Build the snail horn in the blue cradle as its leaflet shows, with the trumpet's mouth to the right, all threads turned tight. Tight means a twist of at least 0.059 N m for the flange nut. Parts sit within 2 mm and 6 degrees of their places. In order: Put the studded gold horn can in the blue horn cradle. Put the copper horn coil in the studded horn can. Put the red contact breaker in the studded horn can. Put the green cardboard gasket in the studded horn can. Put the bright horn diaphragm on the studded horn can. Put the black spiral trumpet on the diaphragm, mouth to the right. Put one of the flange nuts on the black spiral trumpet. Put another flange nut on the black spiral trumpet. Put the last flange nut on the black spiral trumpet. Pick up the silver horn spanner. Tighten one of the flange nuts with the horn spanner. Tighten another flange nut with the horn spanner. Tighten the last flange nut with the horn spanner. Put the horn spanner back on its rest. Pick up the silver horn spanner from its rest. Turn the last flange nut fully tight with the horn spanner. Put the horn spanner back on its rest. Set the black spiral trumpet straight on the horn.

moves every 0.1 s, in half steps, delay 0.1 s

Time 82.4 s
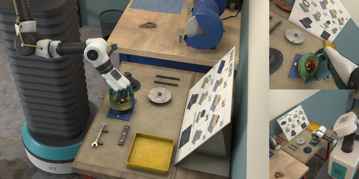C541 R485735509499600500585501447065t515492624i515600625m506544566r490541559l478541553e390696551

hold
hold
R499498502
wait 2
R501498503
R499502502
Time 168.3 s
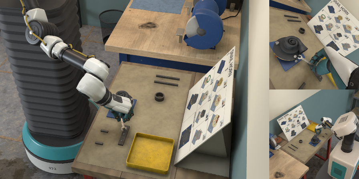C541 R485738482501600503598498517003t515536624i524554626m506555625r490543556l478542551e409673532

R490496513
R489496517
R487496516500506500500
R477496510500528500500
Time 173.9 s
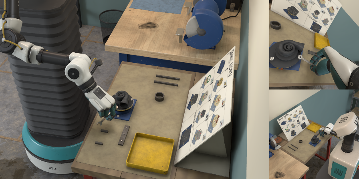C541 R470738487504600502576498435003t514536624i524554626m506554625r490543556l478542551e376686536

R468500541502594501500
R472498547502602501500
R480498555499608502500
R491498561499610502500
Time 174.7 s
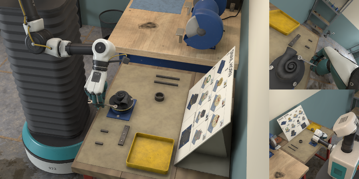C541 R465738505504600497460499409003t514536624i524554626m506555625r490543556l478542551e397700562

R477496499501488503500
R467496463502436501500
R475496438502400501500
R491496427500386500500
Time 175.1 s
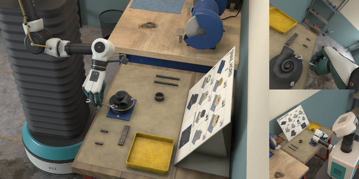C541 R461738502503600497472498404003t515536624i524554626m506554625r490543556l478542551e396701562

R513496430500382500500
R529494434500382500500
R540494443501390498500
R542494454501406498500
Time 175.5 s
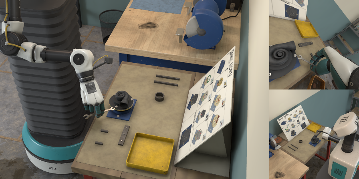C541 R464738488503600501553500415003t515536624i524554626m506554625r490543556l478542551e375688540

R542494465499416497500
R542494472499424497500
R543494479501428498500
R544496483501430498500
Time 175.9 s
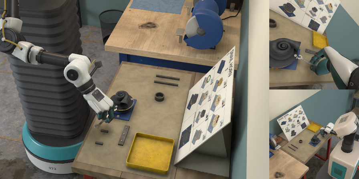C541 R471738482502600503585500448003t515536624i524554626m506554625r490543556l478542551e378683534

R545494490501432498500
R546494499499430497500
R545494507499432497500
R529494509498454499500
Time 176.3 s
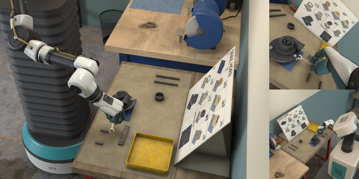C541 R480738480501600504600499490003t515536624i524554626m506554625r490543556l478542551e393679532

R511494509500478500500
hold
hold
hold
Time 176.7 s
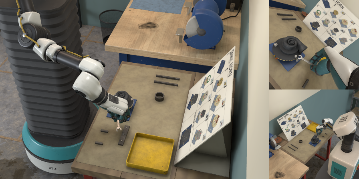C541 R482738481501600505600499505003t515536624i524554626m506554625r490543556l478542551e403676532

hold
R497498507500502500500
R493498512500504500500
R491498516
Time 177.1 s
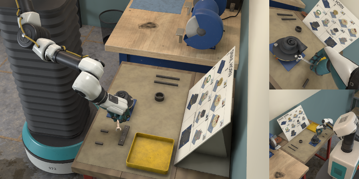C541 R482738482501600505600499504003t515536624i524554626m506554625r490543556l478542551e401677532

R487496516499506502500
R478496513499528502500
R467496508500554500500
R459498510501570498500
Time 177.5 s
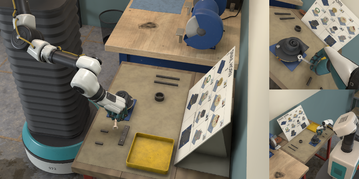C541 R479738484500600504600500493003t515536624i524554626m506554625r490543556l478542551e396679532

R462496515501572498500
R465496518500572500500
R467496523500574500500
R466498530500580500500
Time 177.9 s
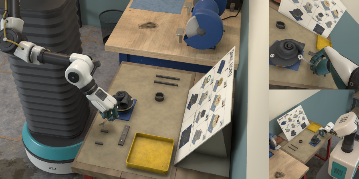C541 R472738485503600503586499449003t515536624i524554626m506554625r490543556l478542551e380683534

R466498536500588500500
R468498541500594500500
R474498548500600500500
R481498553502604501500
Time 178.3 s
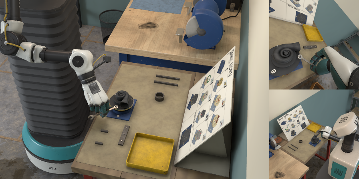C541 R465738493505600501538499407003t515536624i524554626m506554625r490543556l478542551e378693545

R490498556502606501500
R500498558501604503500
R507498557501596503500
R500496539501564503500
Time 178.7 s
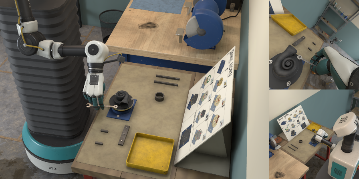C541 R464738502505600498480499402003t515536624i524554626m506555625r490543556l478542551e390700557

R484496513501518503500
R473496476501460503500
R476496447501416503500
R492494430499392502500
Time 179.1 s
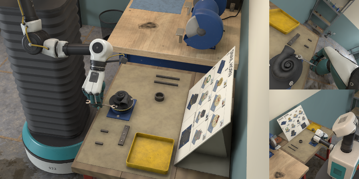C541 R462738502504600498476499403003t515536624i524554626m506554625r490543556l478542551e394700560

R510496428500384500500
R527496438501388498500
R537494446501394498500
R543494457499406497500
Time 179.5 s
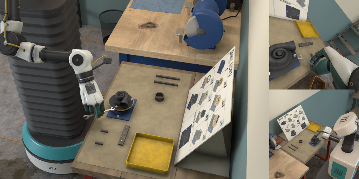C541 R464738488503600502554500416003t515536624i524554626m506554625r490543556l478542551e375688539

R545492464499416497500
R544494472499426497500
R541494478501430498500
R543496485500430500500
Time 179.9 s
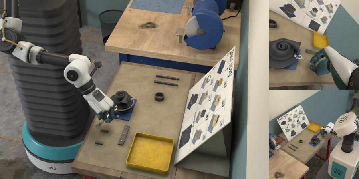C541 R471738482502600503585500448003t515536624i524554626m506554625r490543556l478542551e378683534

R547494491498430499500
R546496497498432499500
R542494504499436497500
R537494511501438498500
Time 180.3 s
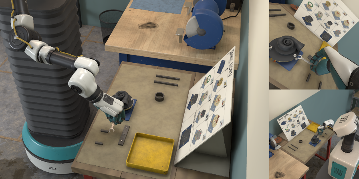C541 R480738480501600504599500490003t515536624i524554626m506554625r490543556l478542551e394679532

R529494514500450500500
R517494511500470500500
hold
hold
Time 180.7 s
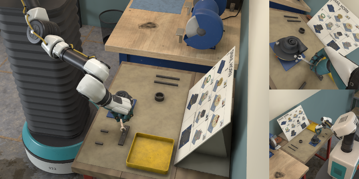C541 R485738482500600505598499518003t515536624i524554626m506554625r490543556l478542551e412672532

R494494504
hold
hold
R496496509498500499500
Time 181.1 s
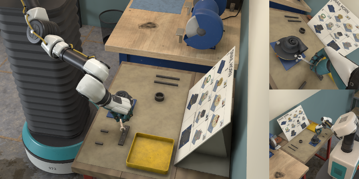C541 R485738482500600505598499518003t515536624i524554626m506554625r490543556l478542551e412672532

R492496514496498499500
R489496517t500511497
R487496516498504499500
R478496511500526500500
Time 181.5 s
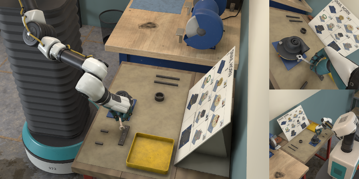C541 R484738483500600503598499519003t515536625i524554626m506554625r490543556l478542551e408674532

R468496504500550500500
R461496501500566500500
R461496506500570500500
R461496512501572498500
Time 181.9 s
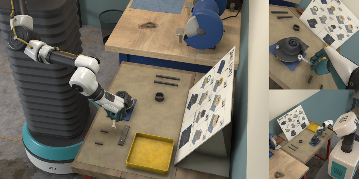C541 R478738484501600503599500487003t514536625i524554626m506554625r490543556l478542551e392680532

R464496515501574498500
R464496520501574498500
R466496525500576500500
R465498533500584500500
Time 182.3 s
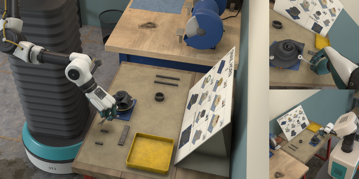C541 R471738486503600502582499443003t514536625i524554626m506554625r490543556l478542551e379684534

R467498539502592501500
R472500547502598501500
R480498550502600501500
R488498556502602501500
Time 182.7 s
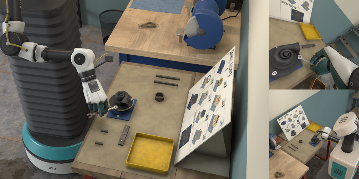C541 R465738493504600500537499407003t514536625i524554626m506554625r490543556l478542551e377692544

R496498557501600503500
R505500558501600503500
R514500555501598503500
R505496541501568503500
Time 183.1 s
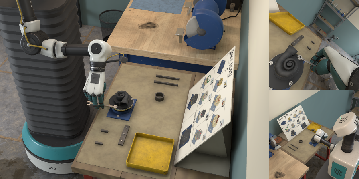C541 R464738503504600498473499404003t514536625i524554626m506555625r490543556l478542551e393700559

R489494522501526503500
R473496487501470503500
R469496455502424501500
R479496433502394501500
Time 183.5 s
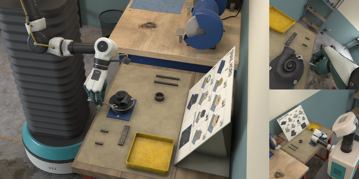C541 R462738504503600498464499407003t514536625i524554626m506555625r490543556l478542551e399700563

R499494428500384500500
R521496431500382500500
R535494434501382498500t502511496m500496498
R541494446501394498500
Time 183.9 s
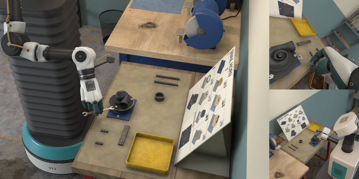C541 R462738491502600500537499407003t514536625i524554626m506555625r490543556l478542551e378694546

R542494459499410497500
R542494470499422497500
R542496476501426498500
R544494481501428498500
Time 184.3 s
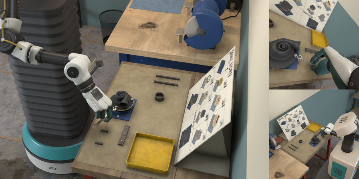C541 R471738483501600502585500448003t515536624i524554626m506555625r490543556l478542551e379683533

R545496486501430498500
R547494491499430497500
R547496502498426499500
R541494510498436499500
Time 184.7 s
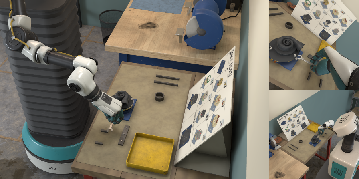C541 R478738480501600503599499485003t515536624i524554626m506555625r490543556l478542551e390680532

R525494512500460500500
hold
hold
hold
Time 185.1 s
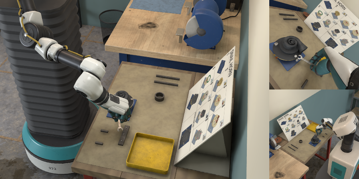C541 R483738481500600504600499509003t515536624i524554626m506555625r490543556l478542551e404676532

hold
hold
R499496504499502497500
R498496506497504497500
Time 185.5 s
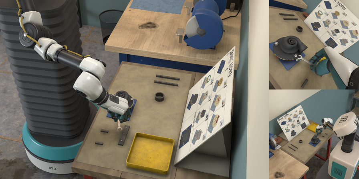C541 R483738481500600504600499508003t515536624i524554626m506555625r490543556l478542551e404676532

R494498509
R493498512
R493498517
R491496518500504500500
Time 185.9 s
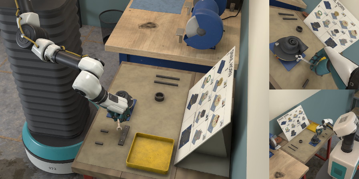C541 R482738482502600502600498507003t515536624i524554626m506555625r490543556l478542551e401677532

R480496511500528500500
R465496505500552500500
R459498505500570500500
R459496511500574500500
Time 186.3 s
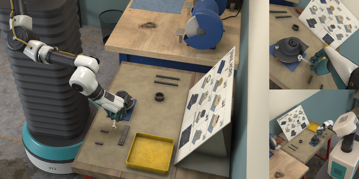C541 R477738484502600502598499479003t515536624i524554626m506555625r490543556l478542551e387681532

R464496515501574498500
R464496520501576498500
R465498527500582500500
R465498533500588500500
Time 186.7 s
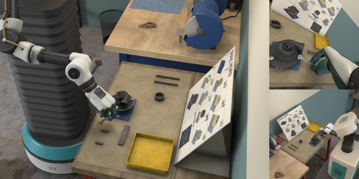C541 R471738486503600501580498441003t515536624i524554626m506555625r490543556l478542551e378685535

R468498543500596500500
R472496549500602500500
R480498555502606501500
R490498556501606503500
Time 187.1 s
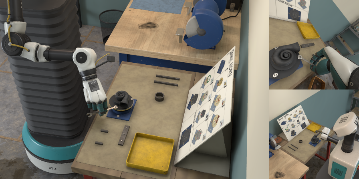C541 R465738494504600499530498405003t515536624i524554626m506555625r490543556l478542551e379694546

R502498559501606503500
R507498557501600503500
R500496539501564503500
R484496513501518503500
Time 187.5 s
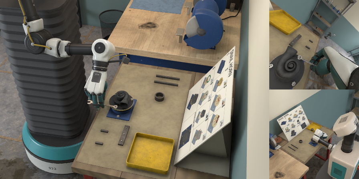C541 R464738504502600497465498406003t515536624i524554626m506555625r490543556l478542551e397700561

R473496476501458503500
R474494446502416501500
R492494430500390500500
R511494429500384500500t501510497m500494497
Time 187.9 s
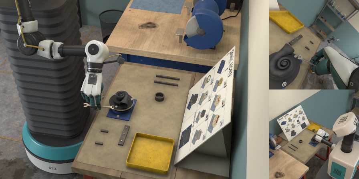C541 R461738498502600498493498400003t515536624i524554626m506555625r490543556l478542551e390700557

R530496437500386500500
R540494445501390498500
R544494455501402498500
R544494466499416497500
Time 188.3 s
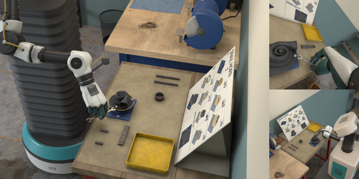C541 R466738486502600500561499421003t515536624i524554626m507555625r490543556l478542551e376689540

R543494474499426497500
R542494480499430497500
R545494486501430498500
R545494490501430498500
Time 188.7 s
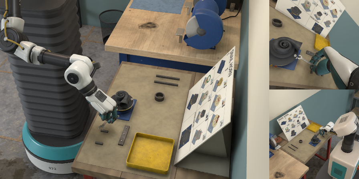C541 R473738481502600501591499459003t515536624i524554626m507555625r490543556l478542551e381683533

R547494495501430498500
R543494505498432499500
R540494514498436499500
R526494515498454499500
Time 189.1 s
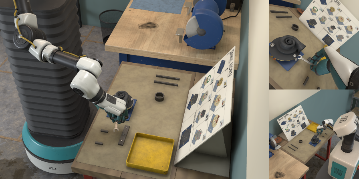C541 R483738481501600502600499507003t515536624i524554626m507555625r490543556l478542551e403676532

R513494512
R500496504500494500500
hold
R497494503
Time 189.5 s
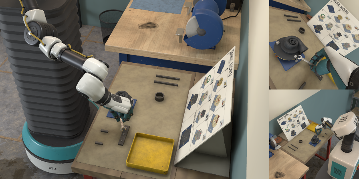C541 R485738482502600503598498517003t515536624i524554626m507555625r490543556l478542551e409673532

hold
R497496503502500501500
R496498505504498501500
R494498509
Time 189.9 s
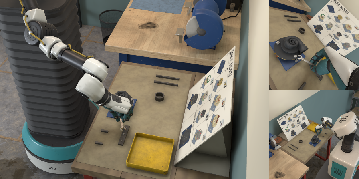C541 R485738482501600504598498518003t515536624i524554626m507555625r490543556l478542551e410672532

R492498514
R490498515
R485496516500510500500
R475496507500532500500
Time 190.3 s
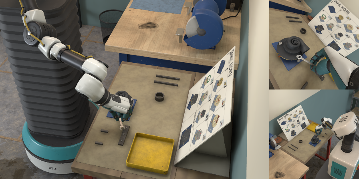C541 R484738484501600505599498517003t515536624i524554626m507555625r490543556l478542551e406675532

R464496503500554500500
R461496501501564498500
R461494506501568498500
R463496511501570498500
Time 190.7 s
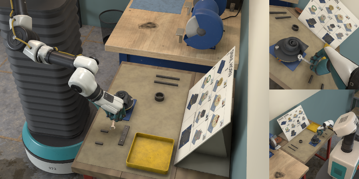C541 R478738484502600504599498485003t515536624i524554626m507555625r490543556l478542551e392680532

R464496515500572500500
R465498523500576500500
R466496525500578500500
R467498534500584500500
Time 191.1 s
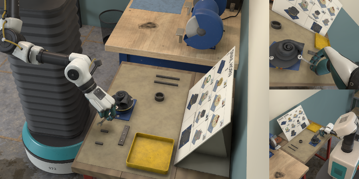C541 R471738486504600502581498441003t515536624i524554626m507555625r490543556l478542551e378684534

R468498541500592500500
R472500547500598500500
R479498552500602500500
R488498556502602501500
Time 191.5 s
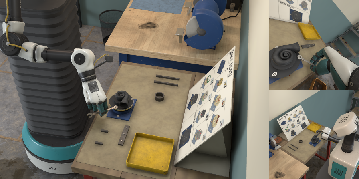C541 R465738493506600499534497406003t515536624i524554626m507555625r490543556l478542551e377693545

R496498557502600501500
R507498557501600503500
R514498555501596503500
R505496541501564503500
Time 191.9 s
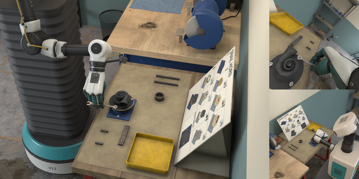C541 R465738504504600496463498407003t515536624i524554626m507555625r490543556l478542551e399700563

R488496519501522503500
R473496482502466501500
R470496451502420501500
R480494432502392501500
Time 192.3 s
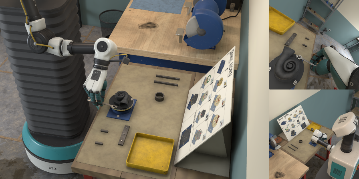C541 R462738504504600496464498407003t515536624i524554626m507554625r490543556l478542551e398701563

R499494426500384500500t502511497m499495498
R521494431500382500500
R534496436500384500500
R540494449500398500500
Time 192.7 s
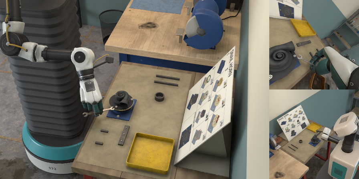C541 R463738491504600500538498407003t515536625i524554626m506555625r490543556l478542551e377693545

R542494461499412497500
R542492470500422496500
R543494474501426498500
R545494479501430498500
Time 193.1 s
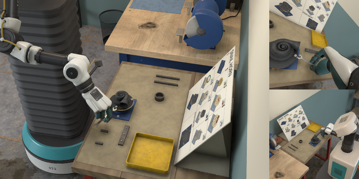C541 R470738483503600503582499443003t515536625i524554626m506555625r490543556l478542551e376684534

R546496486501432498500
R546496493501432498500
R545494501498430499500
R539492509498436499500
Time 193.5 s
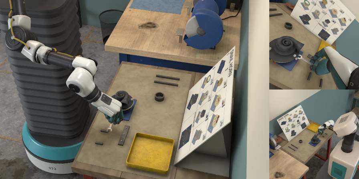C541 R478738480502600505599499484003t515536625i524554626m506555625r490543556l478542551e390680532

R523494512498460499500
R510494508
hold
hold
